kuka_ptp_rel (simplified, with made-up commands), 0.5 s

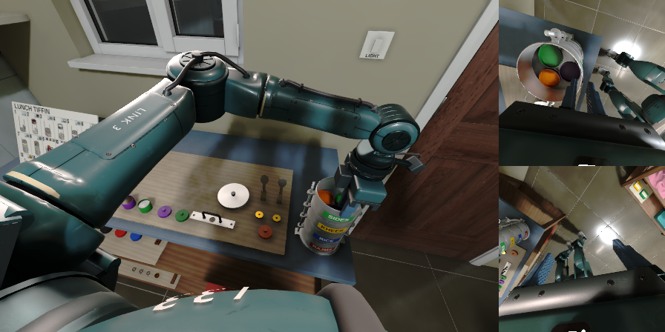R joints 141 92 -111 127 -72 114 -112, 281 -381 380, 0 1 -100, -48 -88 -1, 110. L joints 98 2 -101 83 99 -81 0, 434 -64 238, -1 0 -100, -98 -19 1, 18. Torso joints 481. Base. Head 23 43. Camera 106 32 615, 67 29 -68, 39 -92 0

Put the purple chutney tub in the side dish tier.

R: PTP_REL {A1 0.04, A2 -0.19, A3 0.04, A4 -0.17, A5 0.12, A6 0.05, A7 0.02}
L: PTP_REL {A1 5.55, A2 9.73, A3 0.26, A4 19.18, A5 2.20, A6 0.50, A7 20.17}
L: GRIP(58.2)
SET_torso({t1 -1.1})
